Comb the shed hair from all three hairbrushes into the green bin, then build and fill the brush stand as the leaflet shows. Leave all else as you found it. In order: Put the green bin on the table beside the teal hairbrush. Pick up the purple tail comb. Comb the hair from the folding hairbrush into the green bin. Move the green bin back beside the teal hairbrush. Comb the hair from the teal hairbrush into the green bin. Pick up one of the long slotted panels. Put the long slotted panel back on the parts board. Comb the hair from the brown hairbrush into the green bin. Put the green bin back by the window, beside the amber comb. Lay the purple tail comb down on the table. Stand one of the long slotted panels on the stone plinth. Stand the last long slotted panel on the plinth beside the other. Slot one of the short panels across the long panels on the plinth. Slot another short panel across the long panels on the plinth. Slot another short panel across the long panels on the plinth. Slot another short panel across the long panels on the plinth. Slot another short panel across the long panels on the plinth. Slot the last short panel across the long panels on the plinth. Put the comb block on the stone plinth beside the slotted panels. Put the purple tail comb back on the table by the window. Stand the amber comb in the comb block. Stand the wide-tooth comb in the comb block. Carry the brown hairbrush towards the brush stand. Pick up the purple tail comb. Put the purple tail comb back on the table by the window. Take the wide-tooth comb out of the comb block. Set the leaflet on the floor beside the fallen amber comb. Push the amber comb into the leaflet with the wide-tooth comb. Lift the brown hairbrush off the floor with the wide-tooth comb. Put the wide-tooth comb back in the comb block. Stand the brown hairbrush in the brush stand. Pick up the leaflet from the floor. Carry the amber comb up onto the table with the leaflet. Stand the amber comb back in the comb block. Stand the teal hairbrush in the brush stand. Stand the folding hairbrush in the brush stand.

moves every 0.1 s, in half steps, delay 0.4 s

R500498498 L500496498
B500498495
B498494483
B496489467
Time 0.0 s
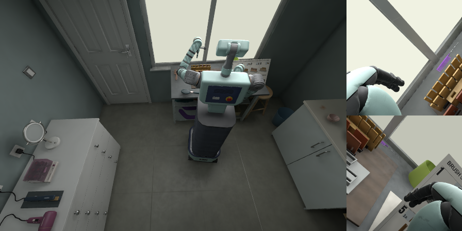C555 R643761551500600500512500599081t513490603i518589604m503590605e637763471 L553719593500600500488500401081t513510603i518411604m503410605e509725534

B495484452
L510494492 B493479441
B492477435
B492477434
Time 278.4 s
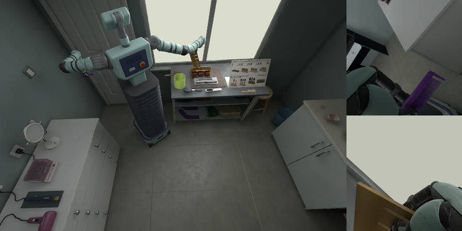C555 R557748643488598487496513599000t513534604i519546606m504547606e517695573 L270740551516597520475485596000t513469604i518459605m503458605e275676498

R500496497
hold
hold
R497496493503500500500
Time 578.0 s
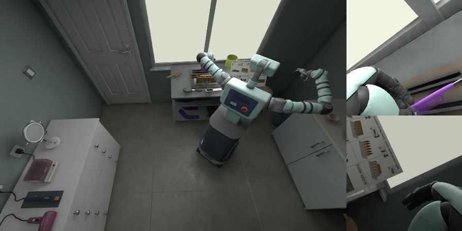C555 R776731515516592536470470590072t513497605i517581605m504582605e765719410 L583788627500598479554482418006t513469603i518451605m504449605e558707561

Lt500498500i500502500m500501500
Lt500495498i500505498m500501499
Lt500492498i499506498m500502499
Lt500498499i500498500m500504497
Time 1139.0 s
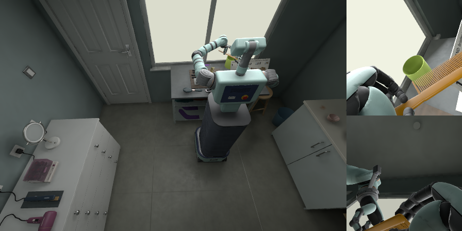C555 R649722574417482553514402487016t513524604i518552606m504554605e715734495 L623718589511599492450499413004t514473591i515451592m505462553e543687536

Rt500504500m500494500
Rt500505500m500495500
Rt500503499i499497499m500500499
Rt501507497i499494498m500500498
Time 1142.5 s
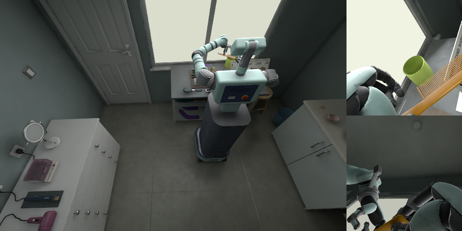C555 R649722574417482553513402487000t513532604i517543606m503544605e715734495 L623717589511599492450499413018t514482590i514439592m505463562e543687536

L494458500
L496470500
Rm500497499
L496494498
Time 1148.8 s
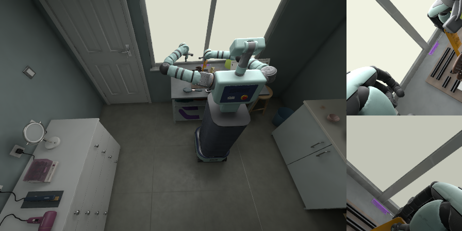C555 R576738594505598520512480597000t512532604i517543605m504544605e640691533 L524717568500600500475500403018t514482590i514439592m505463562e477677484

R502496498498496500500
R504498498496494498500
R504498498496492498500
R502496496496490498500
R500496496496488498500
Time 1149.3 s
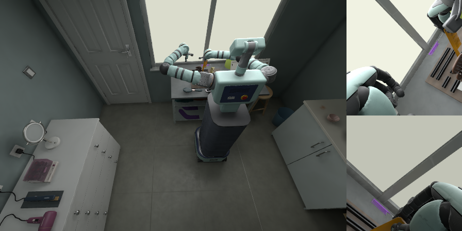C555 R576737594505598519511480597000t512532604i517543605m504544605e641691533 L524717568500600500475500403018t514482590i514439592m505463562e477677484

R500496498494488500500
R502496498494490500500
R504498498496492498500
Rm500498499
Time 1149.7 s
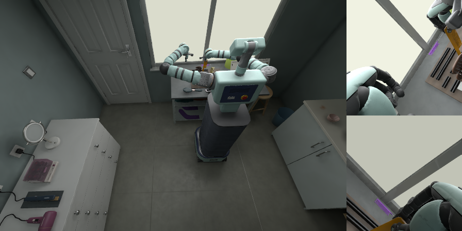C555 R576738594506598517504483598000t512532604i517543605m504544605e642691534 L524717568500600500475500403018t514482590i514439592m505463562e477677484

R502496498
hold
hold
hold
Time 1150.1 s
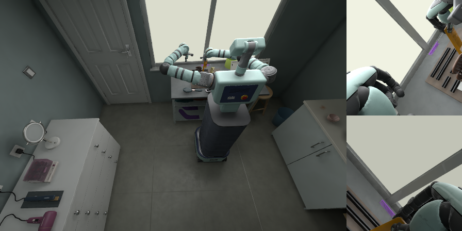C555 R576738594506599513497487599000t512532604i517543605m504544605e643691534 L524717568500600500475500403018t514482590i514439592m505463562e477677484

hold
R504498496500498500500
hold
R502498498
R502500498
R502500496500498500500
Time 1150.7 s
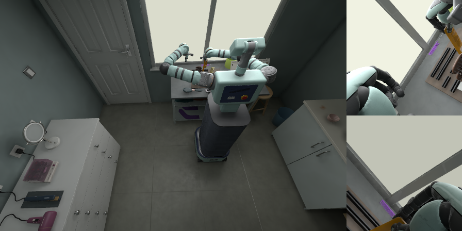C555 R576738594506599513497487599000t512532604i517543605m504544605e643691534 L524717568500600500475500403018t514482590i514439592m505463562e477677484

R502502496
R504504498
R504508498e496498498
R502510496
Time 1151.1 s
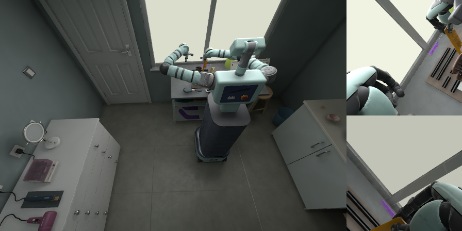C555 R576738594506599513496487599000t512532604i517543605m504544605e643691534 L524717568500600500475500403018t514482590i514439592m505463562e477677484

R502508496
R502508498
R502506498
R502502496
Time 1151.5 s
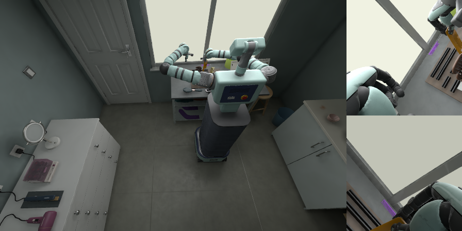C555 R576740594506599513495487599000t512532604i517543605m504544605e643691534 L524717568500600500475500403018t514482590i514439592m505463562e477677484

hold
R504498498
hold
hold
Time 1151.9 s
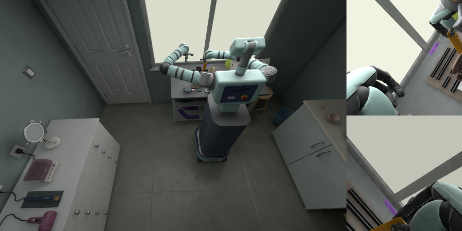C555 R576743594506599513495487599000t512532604i517543605m504544605e643692534 L524717568500600500475500403018t514482590i514439592m505463562e477677484

R502502498
R502510498
R502520498498500500500
R502526498
R502524498
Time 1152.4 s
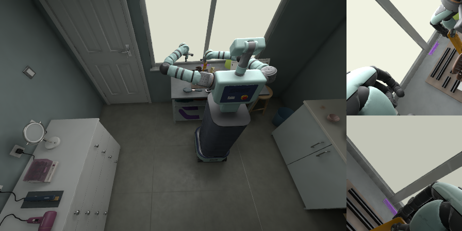C555 R576743594506599513495487599000t512532604i517543605m504544605e643693534 L524717568500600500475500403018t514482590i514439592m505463562e477677484

R504518498
R502512496
R502506496
R502500498500502500500
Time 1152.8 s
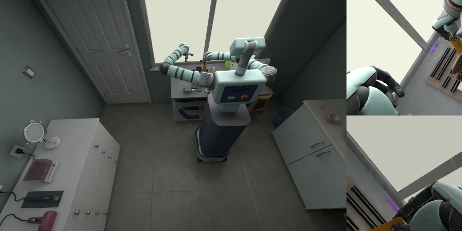C555 R576748594506599512496488599000t512532604i517543605m504544605e642695533 L524717568500600500475500403018t514482590i514439592m505463562e477677484

hold
hold
hold
Lt500501501i499499501m500500501
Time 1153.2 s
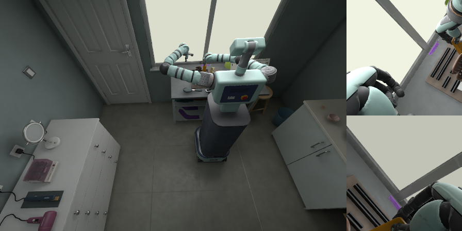C555 R576751594506599512496488599000t512532604i517542605m504544605e641697532 L524717568500600500475500403018t514482590i514439592m505463562e477677484

Lt500505507i499493508m500499510
Lt501514513i501483513m499492527
Lt499523512i503478511m498468540
Lt500523506i504482504m499450532
Lt499514501m500462516
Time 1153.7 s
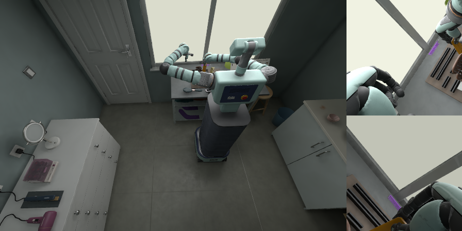C555 R576751595506599512496488599000t512532604i517542605m504544605e641697532 L524717568500600500475500403018t514482590i514439592m505463562e477677484

Lt499507499i502496499m500477501
Lm500489499
hold
hold
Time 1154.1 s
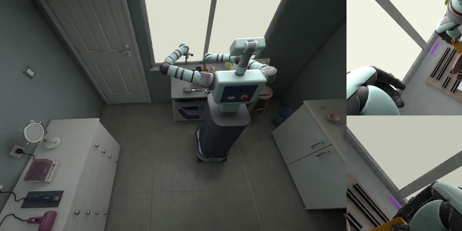C555 R576751595506599512496488599000t512532604i517542605m504544605e641697532 L524717568500600500475500403066t514504605i516415605m503436603e477677484

hold
Rt502505499i500496499m500499500 Lt500490501i500506501m500506500
Rt500499500i500499500m500499500 Lt500484501i500511501m500512500
Ri500501500m500501500 Lt500485501i500512501m500512500
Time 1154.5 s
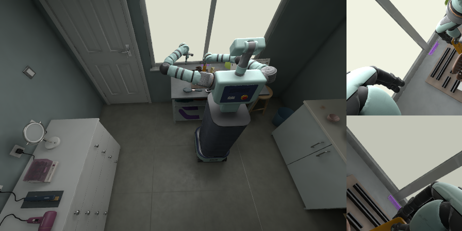C555 R576751595506599512496488599000t512532604i517542605m504544605e641697532 L524717568500600500475500403081t513510603i518411604m503411605e477677484

Rt500498500i500501500m500502500 Lt500488500i500511500m500512500
Rt500498500i500502500m500503500 Lt500489500i500511500m500512500
Rt500497500i500503500m500503500 Lt500494500i500510500m500512500
Rt500492500i500512500m500510500 Lt500495500i500504500m500505500
Rt501488500i500515500m500513500 Lt500501500
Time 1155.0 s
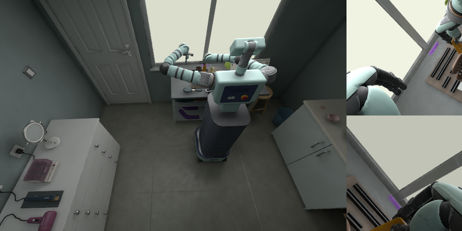C555 R576751595506599512496488599001t512530604i517543606m504545605e641697532 L524717568500600500475500403063t513497605i518422606m503421605e477677484

Rt501491500 Lt500496500i500502500m500501500
Rt500496500m500506500 Lt500499500m500502500
Lt500498500
Lt500494499i500505499m500503499
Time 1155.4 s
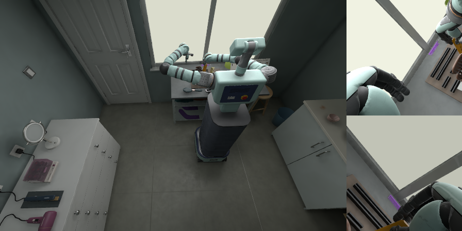C555 R576751595506599512496488599010t512527604i517548606m504550605e641697532 L524717568500600500475500403042t513488605i518433606m503433605e477677484

Lt499500500i500501500m500501500
Lt500501500
hold
hold
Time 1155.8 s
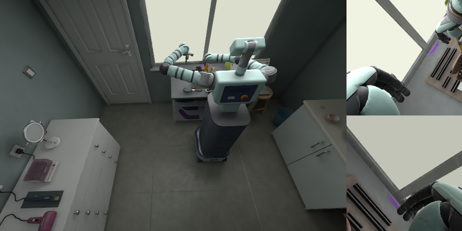C555 R576751595506599512496488599029t512518604i517560606m504560605e641697532 L524717568500600500475500403039t513486605i518435606m504435605e477677484

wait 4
R504494496 L504502494500500498500
R502488496 L508514488498500496500
R502476494 L516534480496502492500
R500466492 L524556470494504488500
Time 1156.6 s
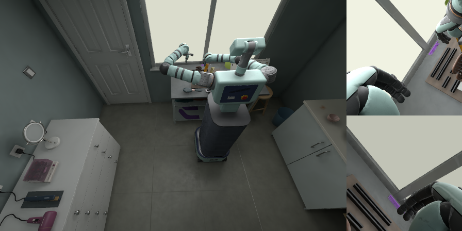C555 R576751595506599512496488599029t512519604i517560606m504560605e641697532 L524717568500600500475500403037t513486604i518436606m504435605e477677484

R500454492 L531574466494500488500
R500440492 L535586467494494494500
R500436490 L538594471496488502500
R500444490e500468504 L540600477498482512500
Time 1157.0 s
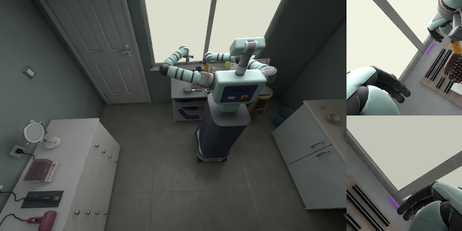C555 R576748594506599512496488599029t512519604i517560606m504560605e641696533 L527723565505600498474499403037t513486604i518436606m504436605e477678483

R500460494 L542600481500478516500
R500480496 L544598481500478518500
R502492496 L542596479502480518500
L542594475504482518500
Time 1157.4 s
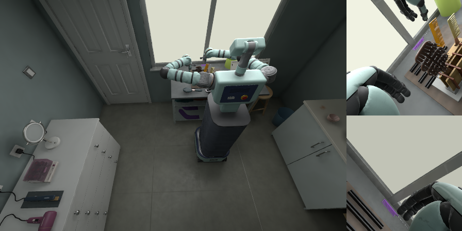C555 R575736593506599512496488599029t512519604i517560606m504560605e643691534 L534743558507600494480496402037t513486604i518436606m504436605e477686483

L541592469506484518500
R502496498 L535586467508488516500
L524576470506494512500
L514564478506498508500
